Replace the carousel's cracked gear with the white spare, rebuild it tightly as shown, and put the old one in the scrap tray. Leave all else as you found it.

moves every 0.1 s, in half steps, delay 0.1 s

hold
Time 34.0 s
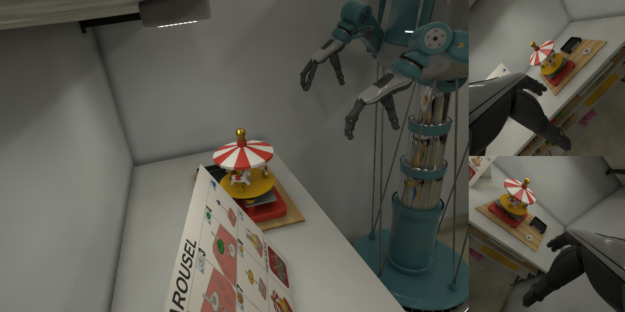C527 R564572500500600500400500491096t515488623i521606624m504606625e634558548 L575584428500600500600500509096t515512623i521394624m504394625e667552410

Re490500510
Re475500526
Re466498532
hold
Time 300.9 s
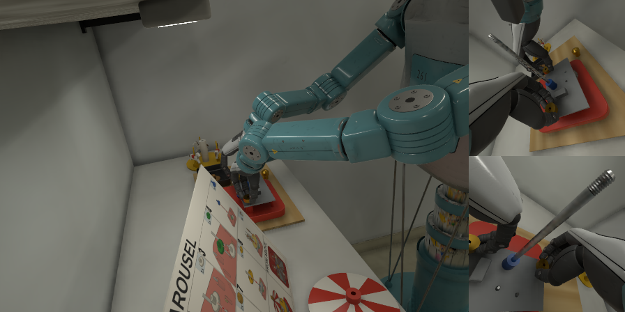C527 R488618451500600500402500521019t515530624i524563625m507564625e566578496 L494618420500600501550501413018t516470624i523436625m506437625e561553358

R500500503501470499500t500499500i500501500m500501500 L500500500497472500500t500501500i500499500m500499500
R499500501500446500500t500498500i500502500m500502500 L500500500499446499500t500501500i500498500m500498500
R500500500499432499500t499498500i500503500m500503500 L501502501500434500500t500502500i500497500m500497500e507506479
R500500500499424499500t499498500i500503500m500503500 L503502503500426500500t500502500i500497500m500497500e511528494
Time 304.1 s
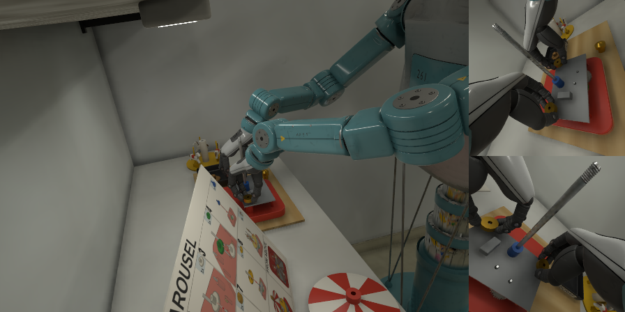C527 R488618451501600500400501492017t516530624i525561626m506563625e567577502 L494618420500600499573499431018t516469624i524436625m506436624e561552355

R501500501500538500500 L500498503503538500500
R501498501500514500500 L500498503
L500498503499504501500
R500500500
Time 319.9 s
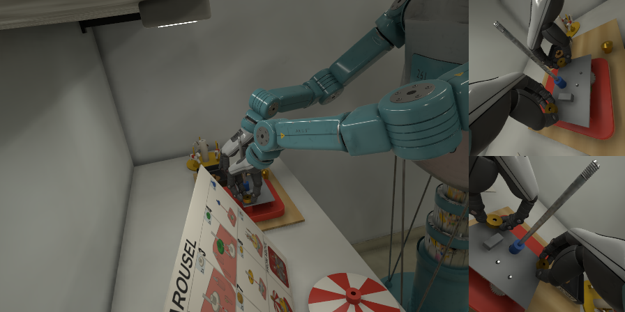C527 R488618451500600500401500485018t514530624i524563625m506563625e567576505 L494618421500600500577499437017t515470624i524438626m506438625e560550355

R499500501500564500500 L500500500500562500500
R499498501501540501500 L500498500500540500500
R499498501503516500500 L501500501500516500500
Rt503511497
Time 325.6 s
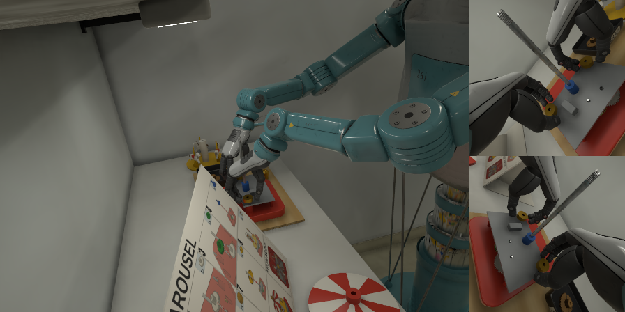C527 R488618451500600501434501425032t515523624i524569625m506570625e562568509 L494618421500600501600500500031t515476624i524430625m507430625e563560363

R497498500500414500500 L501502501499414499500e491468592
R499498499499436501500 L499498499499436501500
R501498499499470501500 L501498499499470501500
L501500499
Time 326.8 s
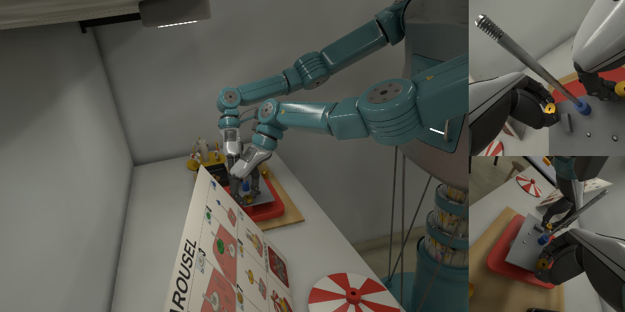C527 R488618451499600500488500401019t515529625i525563626m506563626e554560497 L494618421500600500582500557019t515471625i524437626m507437627e563556381

R501504501501566499500t501509497i499500499m500499498 L500502500500566500500t501492497i499500499m499503497e492500422
R501502499500582500500t502510497i499498499m500497498e544550555 L500500500500582500500t501490497i499503499m500505498
R501500499499592501500i499496499m500496498 L500500497500590500500t500491497i499503499m500505498
R499500499499596501500e537544517 L500500497501596499500t498491498
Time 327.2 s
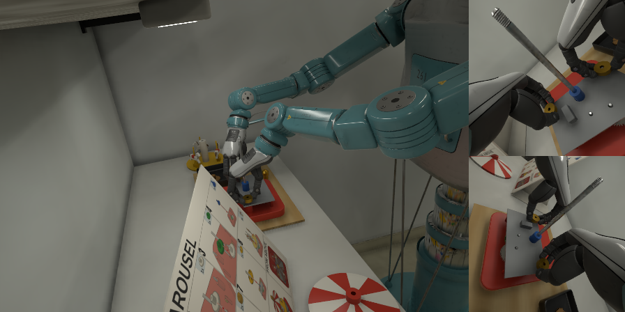C527 R488618451500600502451502413019t514531624i524565625m506565625e560567507 L494618421500600500598500521018t517470624i523437625m506436625e561556368

R499500499499592501500t502510498i499494499m500494498 L499500499501592499500t498490498i500503499m500506498e499480443
R499498499499586501500 L499500499501586499500
R499498499500582500500t501510497i499495499 L499500499500580500500
R499500499500576500500 L499500499500576500500
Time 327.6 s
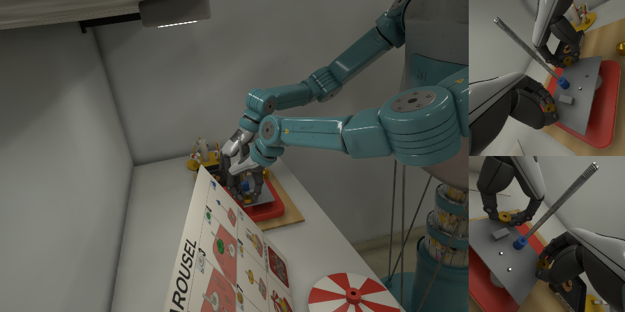C527 R488618451500600501408500462018t515531624i524564625m506564625e566575507 L494618421501600500590499456017t517469624i523437625m506436625e561553356

R499500499500572500500 L497500497500570500500
R499500501500566500500 L496500499503566500500
R499498501500544500500 L497500500503544500500
Lt497490497
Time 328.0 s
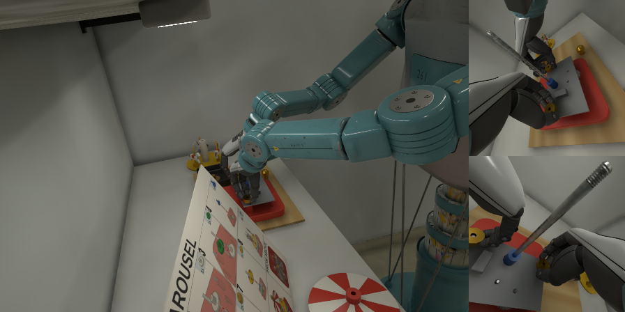C527 R488618451500600499402500517018t514531624i524563625m506564625e567578497 L494618421500600500553500415017t517469624i524437625m506436625e561553358

R499498501501504499500
L499500501500500500500
hold
Rt502509498i499497499m500497499 Lt497492498m500504499
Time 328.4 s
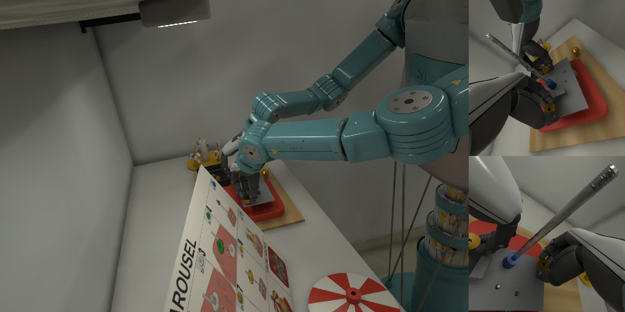C527 R488618451501600500402501521018t514530624i524563625m506563625e567578495 L494618421500600500549500413017t517469624i524437625m506436625e561554359

Rt501503499i500499499m500499499 Lt499497499i500501500m500502500
R499500499500496500500t500499500i500501500m500501500 L497500500500496500500t500501500i500499500m500499500
R499500499500474500500t500499500i500501500m500501500 L497500500499472499500t500501500i500498500
R500500500500448500500t500499500i500502500m500502500 L499500499499448499500t500501500i500497500m500498500
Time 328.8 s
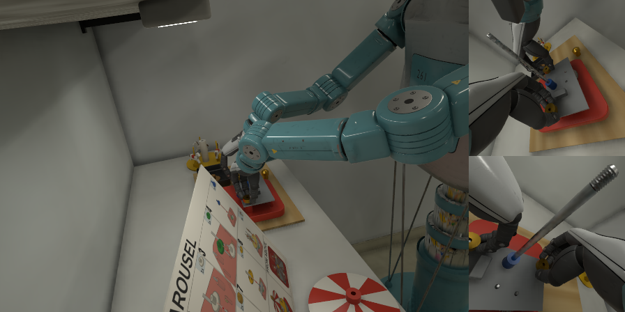C527 R488618451501600500402501518021t514529624i524564625m506564625e567578495 L494618421500600500552500415020t517471625i524437625m507436625e561554359

R501500501500434500500t500499500i500503500m500503500 L500502500500434500500t500502500i500497500m500497500
R501500501500428500500t499497500i500504500m500504500 L501500501501428501500t500505500i500495500m500495500
R499502501500424500500t499496499 L501500501501424499500t499504500i500495501m500496500
R500502500499422499500t500497500i500502500 L499500501501422501500i500497501
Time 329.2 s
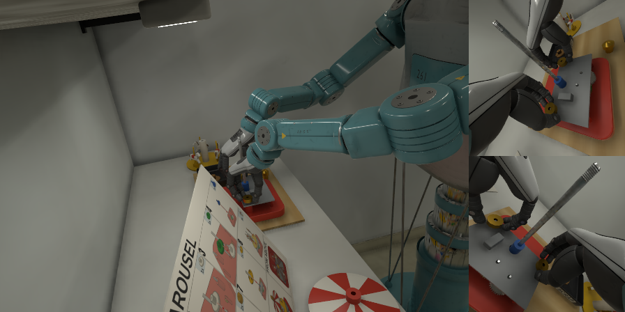C527 R488618451500600501405500470027t514526624i524568625m506568625e567576504 L494618421500600499586499449028t517474625i524432625m507431625e561552355

R500502500499416499500m500501500e478462526 L499500501501416501500t499501500e498510540
R501502501499410499500i500501500 L499500501500408500500
R500500503499408499500t501500500m500501500 L499498501500408500500
R500500500499412499500 L500500500499412501500t499500500
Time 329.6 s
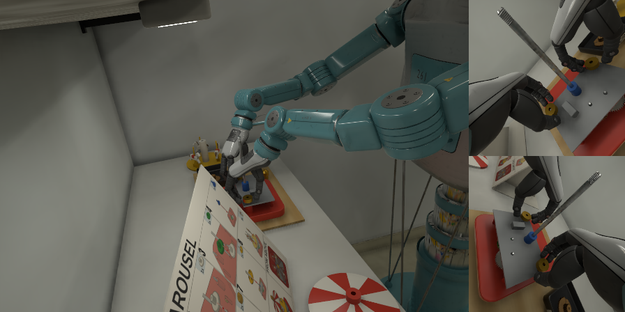C527 R488618451500600502433501425030t514524624i524569625m506569625e563569509 L494618421500600501600500500031t516476625i524430626m507430626e561554362

R499498499499416499500 L501502499499416499500
R500498497499436501500 L503502500499434499500
R501498499499468501500 L503500500499466499500
hold
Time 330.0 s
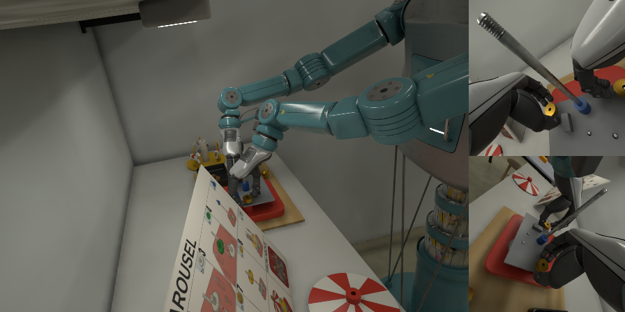C527 R488618451500600500485500401031t515524624i524569625m506570625e555561498 L494618421500600501583500555031t515476625i524430626m507430626e562555379

hold
hold
Rt500505500i500495500m500495500 Lt500494500i500507500m500506500
Rt500511500i500490500m500489500 L500502500500502500500t500488500i500512500m500512500
Rt500511500i500489500m500489500 Lt500490500i500510500m500510500
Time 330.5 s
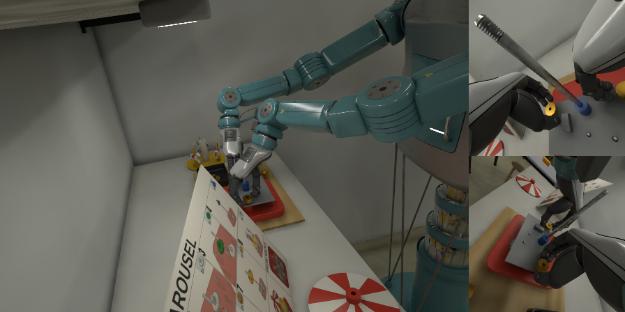C527 R488618451500600500489500401029t515525624i524569625m506569625e554560497 L494618421500600500581500559029t515475625i524432626m507431626e562555381

R500502500500506500500t500501500i499500500m500500499 L500500500500508500500t500495499i500502499m500502499
R499502501501536499500t501505498i499501499m500499498 L501502501500536500500t501491497i499502498m499502497e491496455
R501504501501566499500t501510496i499499498m500498497 L500502500500566500500t501487495i499504497m499504496
R501502499500582500500t501510497i499496499m500496499e546554556 L500500500500582500500t501489496
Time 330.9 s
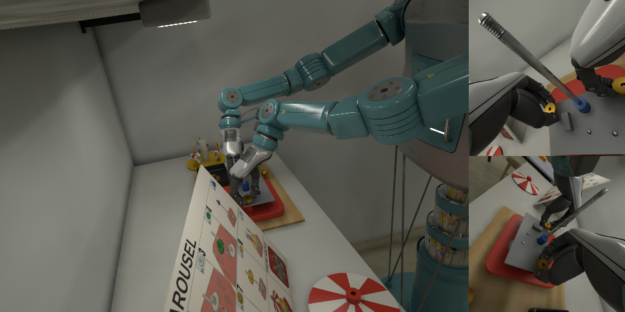C527 R488618451500600501478501402020t515529625i524564625m506564625e556562500 L494618421500600500587500549019t516470625i524437626m506436626e561555377

R501500499499592501500t501510498i499494499m500494499 L499500499500592500500t500488496i499507498m500507498
R499500499499596501500t502509498e538544515 L499498499500596500500t500489497
R499500499499590501500m500494498 L500498500501590499500i499506499e501480445
R500500500499584501500 L500500500501584499500e497474463
